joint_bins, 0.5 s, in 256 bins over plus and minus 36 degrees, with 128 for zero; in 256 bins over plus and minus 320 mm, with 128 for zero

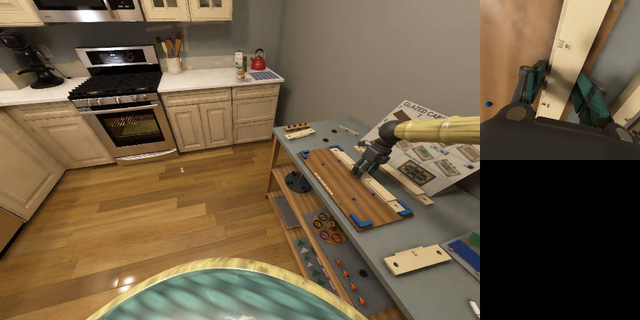R joints 123 37 29 87 -56 -57 -8, 831 -373 40, 0 0 -100, 55 -84 0, 59. Torso joints 624. Base. Camera 129 25 618, 69 23 -68, 32 -95 0

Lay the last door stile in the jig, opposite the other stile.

126 133 134 95 137 104 99 134 128 128 128 128
